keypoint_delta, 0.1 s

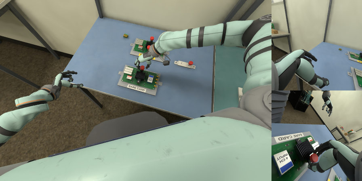R 51 547 375, 2 100 0, -100 2 -1, 31, tips 13 18 105, 20 61 106, 5 61 105. L -266 479 259, 65 65 40, 53 0 -85, 42, tips 13 -2 104, 13 -77 105, 5 -36 62. Base. Head -14 63. Camera 610, 2 92 39, 100 -2 0

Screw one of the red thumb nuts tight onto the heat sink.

R501499499497501524498500479t500499500i500500500m500500500 L501500500497500503502500496t500501500i500500500m500500500 B500500500
